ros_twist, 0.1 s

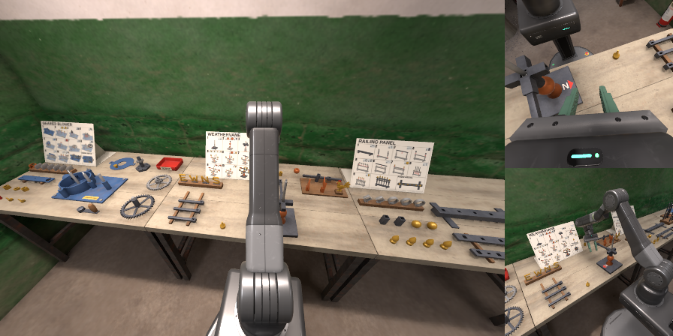R 525 49 157, -65 19 -73, 28 96 0, 40. Base. Head 7 38. Camera -81 11 736, 79 10 -61, 12 -99 0

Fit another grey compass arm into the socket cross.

twist: {linear: {x: -0.027, y: 0.254, z: -0.064}, angular: {x: 0.00, y: 0.06, z: -0.88}}
gripper: {position: 0.040}
cmd_vel: {linear: {x: 0.000, y: 0.000}, angular: {z: 0.00}}
head: {pan: 0.00, tilt: 0.00}
